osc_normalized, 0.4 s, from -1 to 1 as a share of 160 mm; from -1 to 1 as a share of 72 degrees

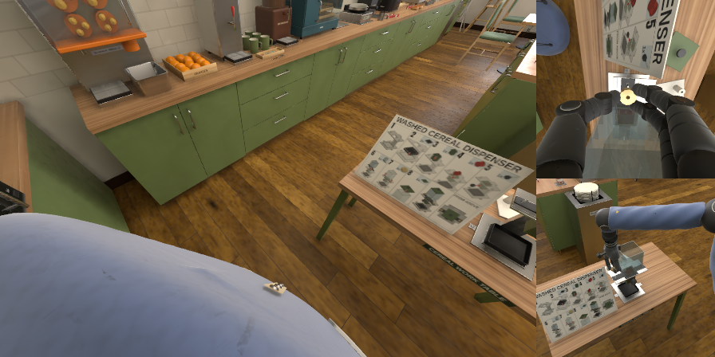R 826 -423 282, -1 -5 -100, 98 -21 0, 15, tips 0 -19 175, 15 19 177, -15 17 176. Base. Camera 118 38 684, 50 37 -78, 59 -81 -1

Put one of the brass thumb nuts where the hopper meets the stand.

[0.010, -0.038, -0.221, 0.001, 0.001, 0.006, 0.99, 0.000, 0.000, 0.000, 0.000, 0.000, 0.000, 0.000, 0.000, 0.000, 0.000, 0.000, 0.000]
